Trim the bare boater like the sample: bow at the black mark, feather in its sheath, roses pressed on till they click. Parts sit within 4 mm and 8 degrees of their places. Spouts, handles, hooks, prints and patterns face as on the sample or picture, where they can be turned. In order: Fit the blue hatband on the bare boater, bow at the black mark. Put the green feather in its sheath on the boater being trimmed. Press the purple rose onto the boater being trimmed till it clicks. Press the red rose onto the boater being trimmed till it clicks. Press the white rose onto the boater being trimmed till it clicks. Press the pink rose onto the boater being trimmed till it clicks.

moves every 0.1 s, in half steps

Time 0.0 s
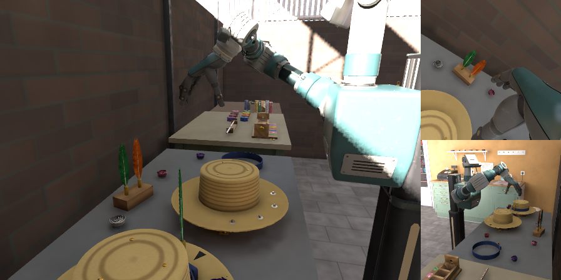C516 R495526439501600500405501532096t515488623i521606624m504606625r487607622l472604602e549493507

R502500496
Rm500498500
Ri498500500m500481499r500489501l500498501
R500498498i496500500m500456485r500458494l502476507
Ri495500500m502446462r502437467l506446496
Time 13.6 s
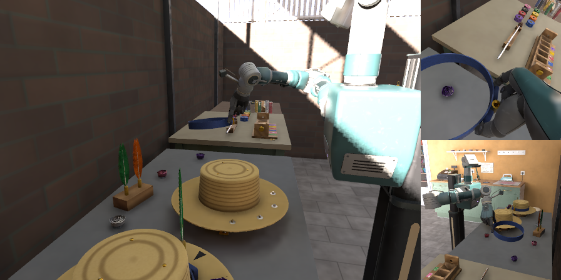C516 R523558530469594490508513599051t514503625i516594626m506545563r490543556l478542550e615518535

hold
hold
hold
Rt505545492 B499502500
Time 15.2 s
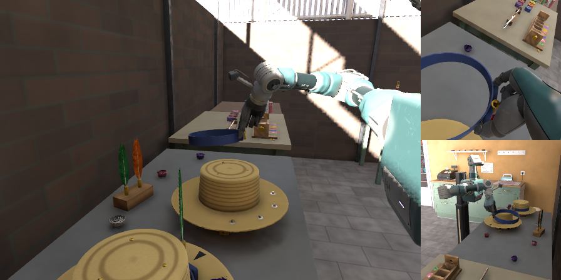C516 R528558467469594491509513599051t516503625i516594626m506545563r490543556l478542550e619518475

B478556500
B480551500
B482544499
B485536499
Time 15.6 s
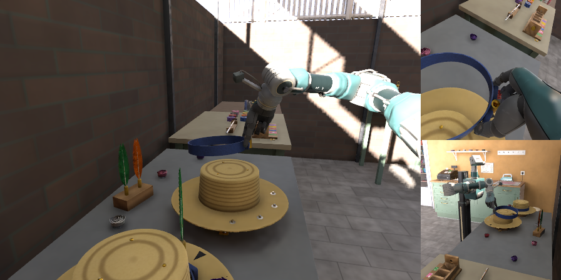C516 R529558447469594491509513599051t516503625i516594626m506545563r490543556l478542550e621518451

B489527499
B493517500
B497507500
hold
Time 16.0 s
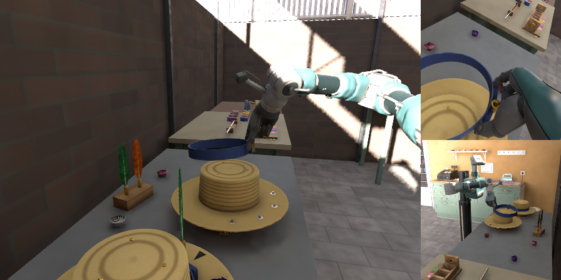C516 R530558438468594491509513599051t516503625i516594626m506545563r490543556l478542550e622519442

hold
hold
R501496492500498500500
R501496492
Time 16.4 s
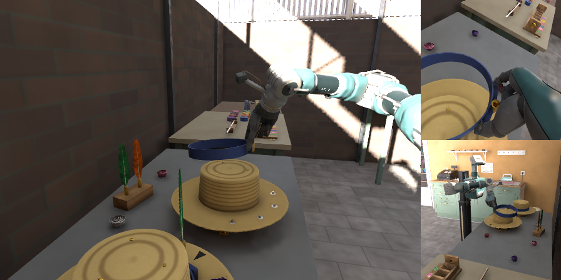C516 R530558438469594490508513599051t516503625i516594626m506545563r490543556l478542550e622518442

hold
hold
hold
R500498496502496500500
R500498496502490502500t505545492i503447490
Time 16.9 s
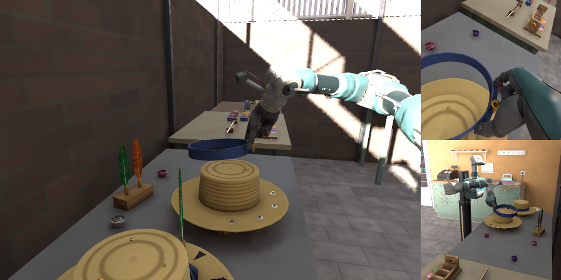C516 R530558438469595490507513599051t516503625i516594626m506545563r490543556l478542550e622518442

R502498496501482504500
R502498498503474504500
R500496498505468505500
R498494498505466505500t500545492i507448491
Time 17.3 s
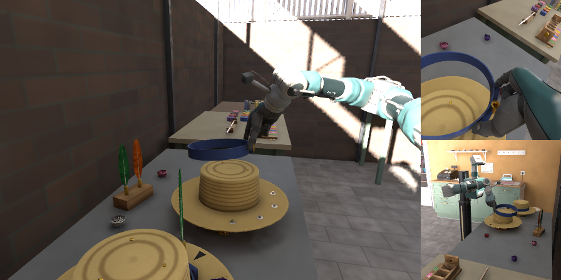C516 R530558438468594486489511599051t520503625i512593625m506545563r490543556l478542550e627524441

R500494498507464505500
R500494498507464505500t498545492
R500496496505464505500
R500496496505464505500
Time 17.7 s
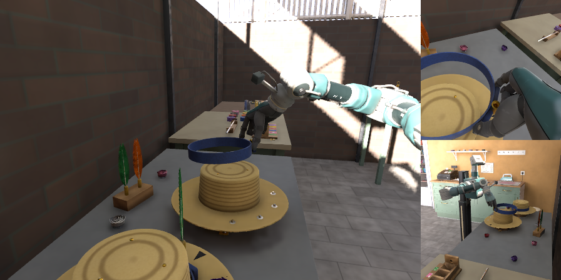C516 R530557438470593482463506593051t518503625i512594625m506545563r490543556l478542550e633530440

R500498498503464506500t499545492
R498500498503464506500
R498502498503464504500t499545492
R500506498502466502500
